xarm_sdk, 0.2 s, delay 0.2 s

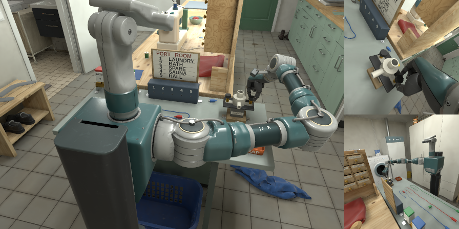R 594 -372 1008, 0 1 -100, 86 51 1, 10, tips 14 29 124, 16 64 124, 7 43 71, -10 40 63, -21 40 57. Base. Camera -380 -223 1558, 80 18 -58, 22 -97 0
arm.set_servo_cartesian([594.2, -372.1, 1007.7, 179.6, -0.2, 120.4])
arm.set_gripper_position(90)
arm.move_thumb(13.6, 28.5, 123.7)
arm.move_index(15.5, 64.0, 124.4)
arm.move_middle(6.7, 43.4, 71.3)
arm.move_ring(-10.1, 40.2, 63.2)
arm.move_little(-21.0, 39.5, 57.1)
base.move(0.0, 0.0, 0.0)

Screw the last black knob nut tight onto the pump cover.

arm.set_servo_cartesian([594.2, -372.0, 1007.7, 179.9, -0.5, 75.8])
arm.set_gripper_position(0)
arm.move_thumb(17.4, 49.4, 117.1)
arm.move_index(18.7, 46.4, 118.3)
arm.move_middle(6.7, 43.4, 66.5)
arm.move_ring(-10.0, 41.3, 58.3)
arm.move_little(-20.8, 39.4, 53.3)
base.move(-0.1, 0.0, 0.0)
